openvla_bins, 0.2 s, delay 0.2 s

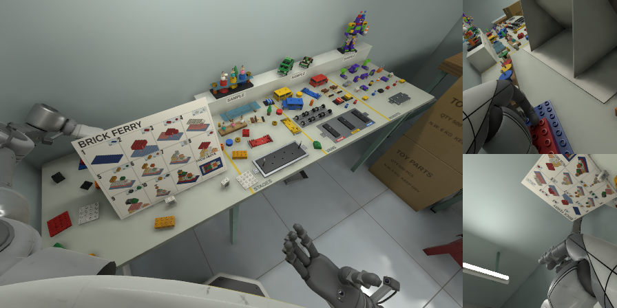R 165 164 337, -25 -72 -65, -75 -28 60, 104, tips 9 -10 133, 25 112 135, 7 113 135, -11 113 131. L -524 1 846, 3 71 70, -94 25 -21, 30, tips 14 -17 121, 18 -78 122, 7 -49 68, -11 -47 60. Base. Camera 701, 0 -61 -79

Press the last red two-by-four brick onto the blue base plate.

128 128 128 128 128 128 255 128 128 128 128 128 128 128 128 128 128 128 128 128 128 128 128 128 128 36 128 128 128 128 128 128 128 128 128 128 128 128 128 128 128
